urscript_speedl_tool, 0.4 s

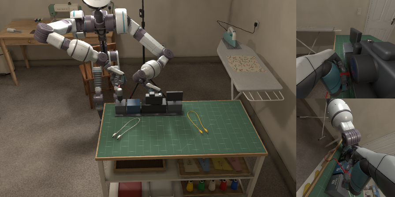R -234 1155 1783, 6 90 -44, 100 -7 -1, 0, tips 24 44 133, 27 71 135, 9 56 78. L 56 1284 1745, 9 84 -53, -99 0 -15, 0, tips 22 -44 132, 27 -71 136, 9 -56 78. Base. Camera 1319, 0 58 81, 100 1 0

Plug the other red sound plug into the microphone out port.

speedl(in_tool([0.000, 0.000, 0.000, 0.00, 0.00, 0.00]), a=5) # right
rq_move(255) # right
set_thumb([0.000, 0.000, 0.000]) # right
set_index([0.000, 0.000, 0.000]) # right
set_middle([0.000, 0.000, 0.000]) # right
speedl(in_tool([-0.002, -0.001, -0.002, 0.00, 0.00, 0.00]), a=5) # left
rq_move(255) # left
set_thumb([0.000, 0.000, 0.000]) # left
set_index([0.000, 0.000, 0.000]) # left
set_middle([0.000, 0.000, 0.000]) # left
set_base([0.000, 0.000, 0.000])
